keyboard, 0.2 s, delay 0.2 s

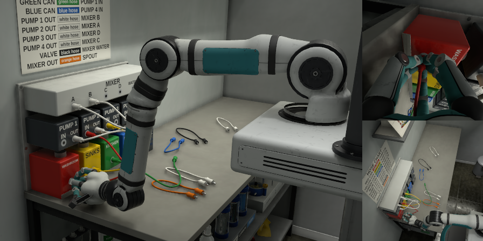R -311 589 1226, -73 17 66, 39 -68 62, 10, tips 0 -12 146, 11 -3 146, 7 10 146, -8 12 146, -15 -4 146. Base. Camera 641, 1 29 96, 100 -3 0

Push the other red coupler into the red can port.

> a4 r1 w2 z11
